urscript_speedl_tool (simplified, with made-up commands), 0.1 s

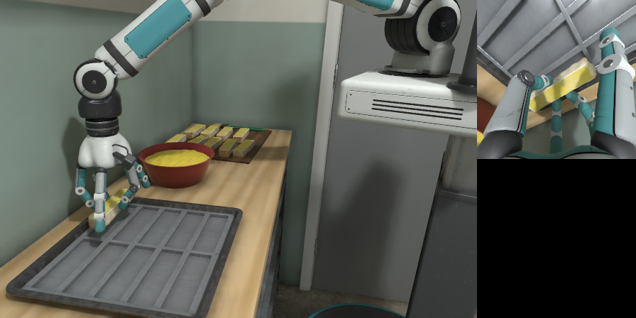R -257 336 645, 0 100 0, -98 0 18, 32, tips 0 -23 146, 97 -32 141, 15 20 147, -14 19 146, -96 -32 141. Base. Camera 1205, 1 34 94, 100 -2 0

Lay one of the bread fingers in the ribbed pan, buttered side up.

speedl(in_tool([0.001, -0.001, 0.063, 0.00, 0.00, 0.00]), a=5)
rq_move(227)
set_thumb([0.000, 0.000, 0.000])
set_index([0.000, 0.000, 0.000])
set_middle([0.000, 0.000, 0.000])
set_ring([0.000, 0.000, 0.000])
set_little([0.000, 0.000, 0.000])
set_base([0.000, 0.000, 0.00])
